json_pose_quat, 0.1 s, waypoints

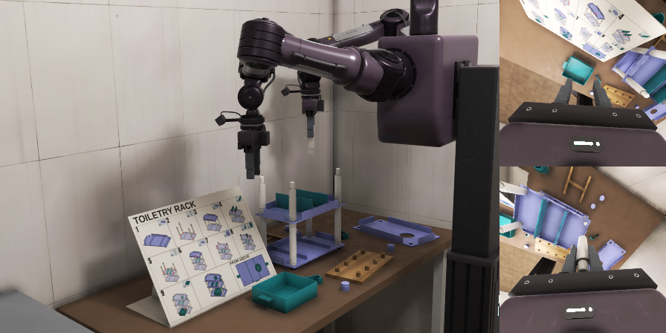R 517 -188 391, -1 0 -100, 44 -90 0, 21. L 415 270 351, 0 0 -100, 34 -94 0, 40. Base. Camera -526 1471 685, 61 -77 -20, -79 -62 -3
{"right": {"position": [0.517, -0.188, 0.391], "rotation": [0.001, -0.974, -0.228, 0.004], "gripper": 0.021}, "left": {"position": [0.415, 0.270, 0.351], "rotation": [0.002, 0.985, 0.172, -0.001], "gripper": 0.040}, "base": [0.000, 0.000, 0.000]}

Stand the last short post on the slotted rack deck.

{"right": {"position": [0.530, -0.192, 0.340], "rotation": [-0.003, -0.972, -0.233, 0.000], "gripper": 0.000}, "left": {"position": [0.415, 0.269, 0.352]}}
